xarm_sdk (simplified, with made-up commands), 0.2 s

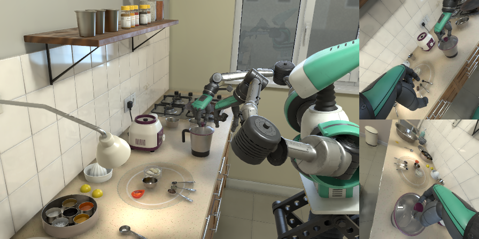R 490 -318 999, -3 3 -100, 60 80 1, 7, tips 16 31 124, 15 61 125, 7 45 63, -10 43 56, -22 42 51. L 380 -29 1110, 0 0 -100, -90 43 0, 32, tips 15 -15 125, 15 -79 126, 6 -43 74, -10 -40 66, -21 -39 60. Camera 371 1099 1558, 15 -92 -36, -99 -17 2
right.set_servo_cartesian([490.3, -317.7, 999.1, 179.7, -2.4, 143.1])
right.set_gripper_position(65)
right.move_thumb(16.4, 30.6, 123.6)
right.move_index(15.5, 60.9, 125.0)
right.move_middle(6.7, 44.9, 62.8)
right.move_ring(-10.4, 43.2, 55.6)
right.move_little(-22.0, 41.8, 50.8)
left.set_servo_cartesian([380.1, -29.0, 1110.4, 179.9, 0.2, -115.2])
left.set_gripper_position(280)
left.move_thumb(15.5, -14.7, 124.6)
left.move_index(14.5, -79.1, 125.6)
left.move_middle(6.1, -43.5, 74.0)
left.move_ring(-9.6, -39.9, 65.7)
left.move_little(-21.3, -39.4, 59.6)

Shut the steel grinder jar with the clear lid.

right.set_servo_cartesian([490.1, -316.8, 996.3, 179.7, -2.2, 143.1])
right.set_gripper_position(0)
right.move_thumb(20.7, 66.0, 107.8)
right.move_index(22.7, 26.8, 107.1)
right.move_middle(6.6, 44.6, 63.4)
right.move_ring(-10.1, 42.7, 55.7)
right.move_little(-21.3, 40.9, 51.5)
left.set_servo_cartesian([379.4, -28.7, 1110.7, 180.0, 0.2, -115.2])
left.set_gripper_position(279)
left.move_thumb(15.4, -15.0, 124.5)
left.move_middle(6.1, -43.5, 74.1)
left.move_ring(-9.6, -39.8, 65.6)
left.move_little(-20.9, -39.3, 59.1)
